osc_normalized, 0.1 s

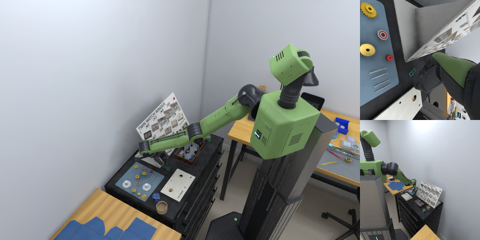R 423 -362 944, -39 49 -78, -45 -84 -30, 7, tips 15 31 125, 15 63 125, 7 44 74, -10 41 66. Base. Camera 752 560 2147, -31 -69 -66, -92 40 2

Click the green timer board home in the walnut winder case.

[-0.011, -0.010, -0.002, -0.041, 0.023, -0.076, 0.86, 0.000, 0.000, 0.000, 0.000, 0.000, 0.000, 0.000, 0.000, 0.000, 0.000, 0.000, 0.000, 0.000, 0.000, 0.000]
